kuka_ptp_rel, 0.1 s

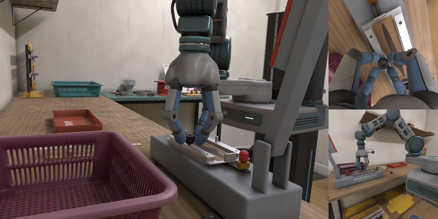R joints 14 -56 30 94 0 56 -60, 534 243 101, 1 0 -100, -20 98 0, 31, tips 0 -25 157, 25 0 157, 0 25 158, -25 0 157. Torso joints 533. Camera 871 664 230, -54 -83 -15, -84 54 3

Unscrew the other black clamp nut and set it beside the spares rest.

PTP_REL {A1 -0.97, A2 1.40, A3 -0.36, A4 0.60, A5 -0.32, A6 -0.19, A7 11.46}
GRIP(31.1)
